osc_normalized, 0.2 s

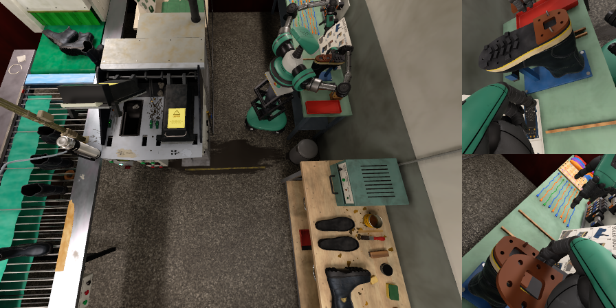R 395 -58 1117, -1 -1 -100, 26 97 -1, 73, tips 16 4 124, 24 91 126, 6 93 125, -10 42 56, -22 42 51. L 492 241 1125, -1 24 -97, -2 97 24, 70, tips 15 12 123, 15 -103 125, 6 -43 74, -10 -40 66, -21 -39 59. Base. Camera -930 -908 2448, 11 25 -96, 93 -38 1

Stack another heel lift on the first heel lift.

[-0.014, 0.263, -0.036, 0.004, 0.004, -0.051, -0.21, 0.000, 0.000, 0.000, 0.000, 0.000, 0.000, 0.000, 0.000, 0.000, 0.000, 0.000, 0.000, 0.000, 0.000, 0.000, 0.000, 0.000, 0.000, 0.000, 0.000, 0.000, -0.46, 0.000, 0.000, 0.000, 0.000, 0.000, 0.000, 0.000, 0.000, 0.000, 0.000, 0.000, 0.000, 0.000, 0.000, 0.000, 0.000, 0.000, 0.000]
